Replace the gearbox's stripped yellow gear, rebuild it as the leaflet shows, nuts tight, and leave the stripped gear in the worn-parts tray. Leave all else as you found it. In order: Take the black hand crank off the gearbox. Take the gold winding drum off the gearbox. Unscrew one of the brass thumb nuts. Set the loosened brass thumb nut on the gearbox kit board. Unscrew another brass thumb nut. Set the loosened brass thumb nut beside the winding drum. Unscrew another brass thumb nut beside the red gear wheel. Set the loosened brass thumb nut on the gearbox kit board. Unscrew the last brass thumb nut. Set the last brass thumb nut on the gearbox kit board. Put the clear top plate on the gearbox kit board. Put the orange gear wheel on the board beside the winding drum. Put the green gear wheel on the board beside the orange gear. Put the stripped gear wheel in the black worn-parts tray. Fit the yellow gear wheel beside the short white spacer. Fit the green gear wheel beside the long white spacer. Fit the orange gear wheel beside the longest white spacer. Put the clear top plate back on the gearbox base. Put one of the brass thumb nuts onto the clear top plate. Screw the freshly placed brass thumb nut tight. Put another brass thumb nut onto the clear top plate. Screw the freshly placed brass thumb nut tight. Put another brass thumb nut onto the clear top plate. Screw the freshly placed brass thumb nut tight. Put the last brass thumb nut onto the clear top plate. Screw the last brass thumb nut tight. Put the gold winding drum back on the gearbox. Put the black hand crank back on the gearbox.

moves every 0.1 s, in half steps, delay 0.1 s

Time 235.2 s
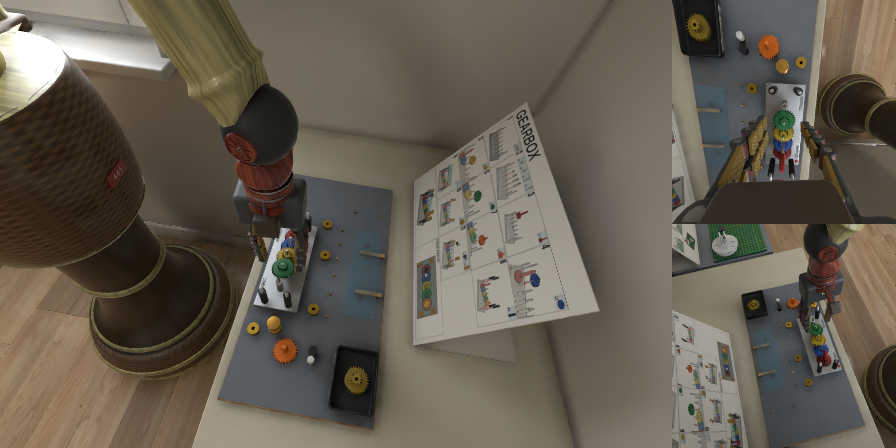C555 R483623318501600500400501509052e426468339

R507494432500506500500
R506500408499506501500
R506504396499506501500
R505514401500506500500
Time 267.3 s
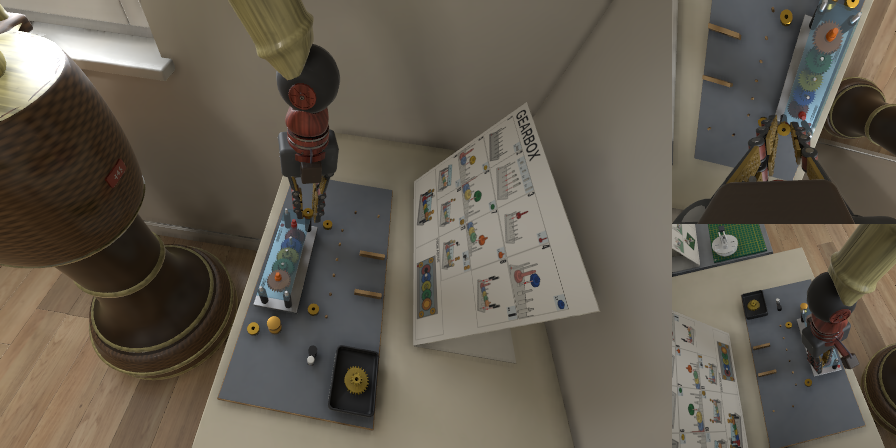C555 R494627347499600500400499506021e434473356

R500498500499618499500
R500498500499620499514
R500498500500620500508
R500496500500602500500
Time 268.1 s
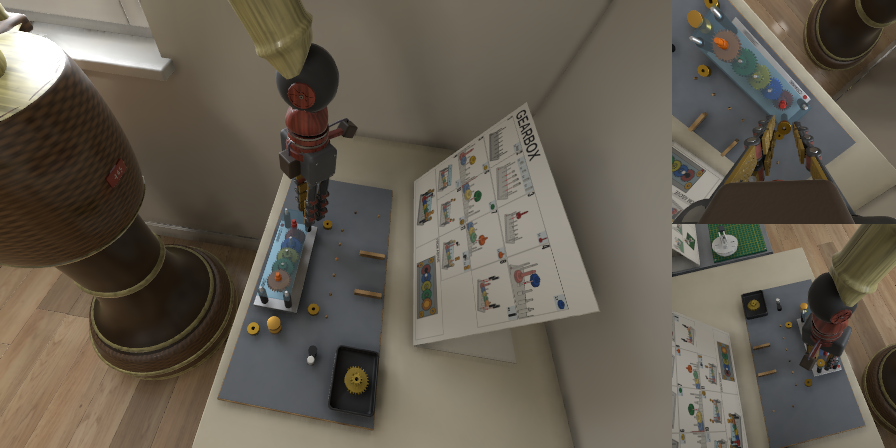C555 R495628347500600500422500563029e434473357

R499496499500380500500
R497496497501380501500
R496496498501382501500
R497498500501382499500
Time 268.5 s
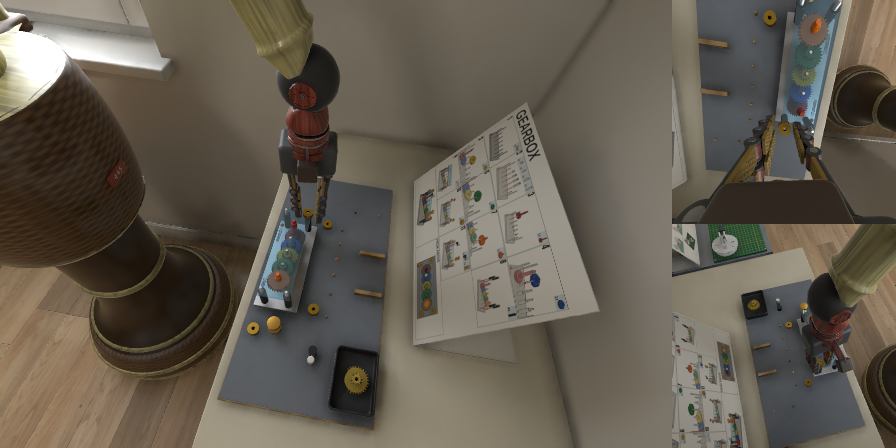C555 R495627347500600500402500478029e434473357

R497496500501382499500
R499496499500382500500
R499496499500380500500
R497498500500380500500
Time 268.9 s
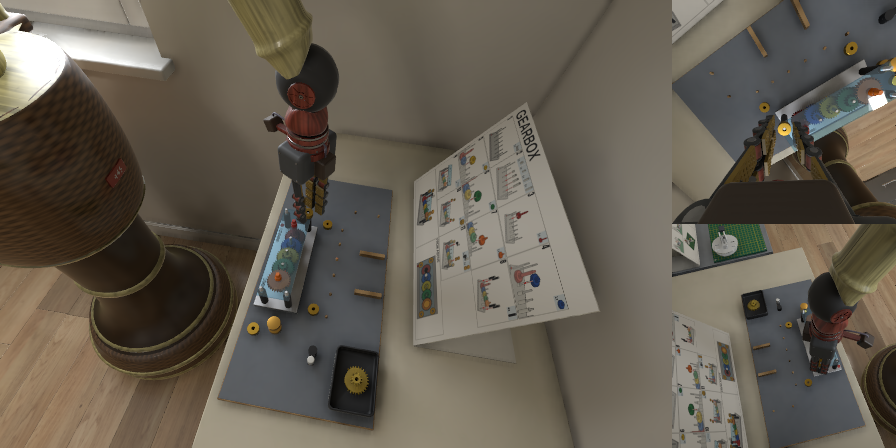C555 R495627347500600500456500410029e434472357

R497498500500382500500
R499496499500382500500
R499496499500382500500
R499496499500382500489
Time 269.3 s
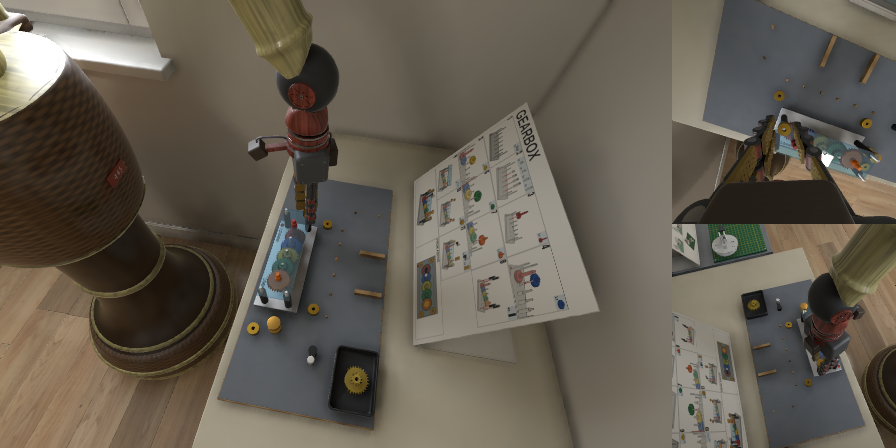C555 R495627347500600500543500410029e434472357

R497498500500382500500
R497498500500390500500
R497498500500430500500
hold
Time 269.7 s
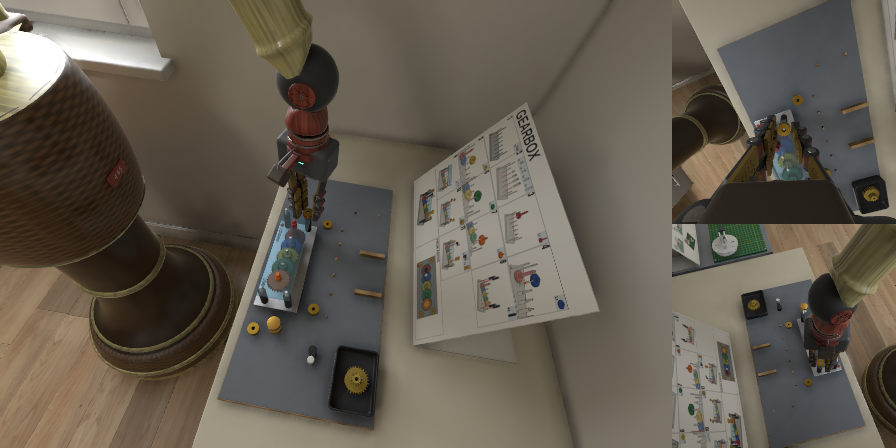C555 R495628348500600499593500463021e434472357

R499496499
hold
R499496499500500500496
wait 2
R499496499500550500500
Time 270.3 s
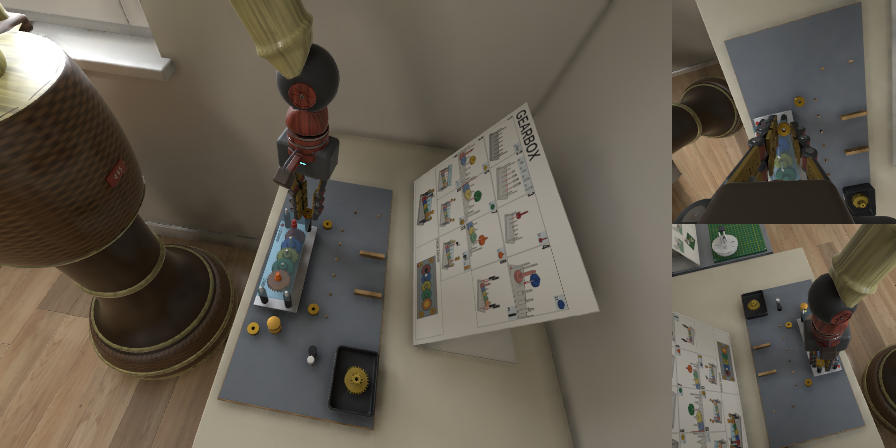C555 R495628347500600499593500464021e434473357

R499496499500600500500
R497496500500618500500
R497496500500618500500
R497496500500618500500
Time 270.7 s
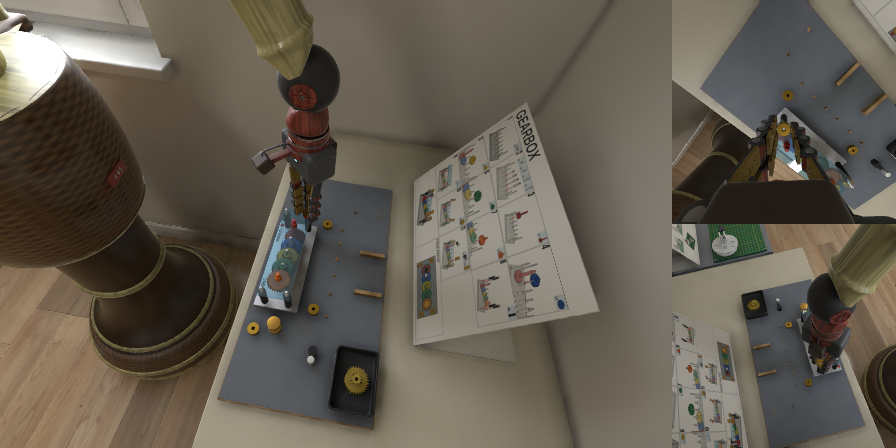C555 R495628347500600500538500407020e434473357

R497496500499618499500
R497496500499618499500
R499496501500618500500
R499496501500620500500
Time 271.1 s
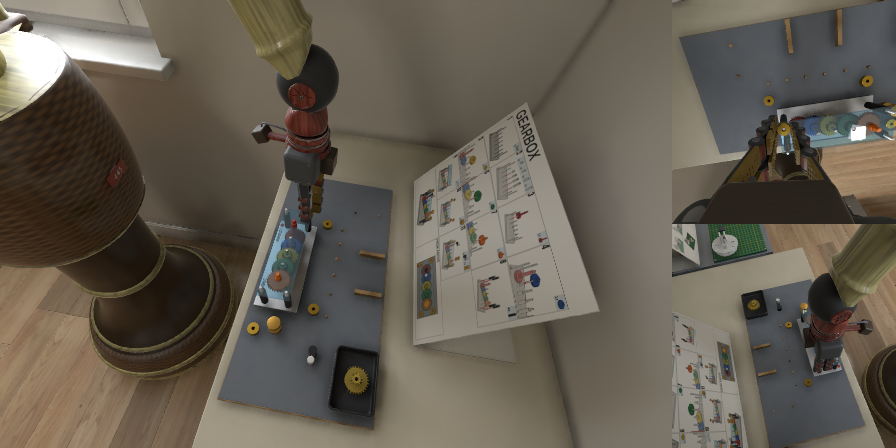C555 R495628347500600499452499413020e434473357

R499496501500620500500
R499496501499618499500
R500496500499618499500
R500496500499618499500
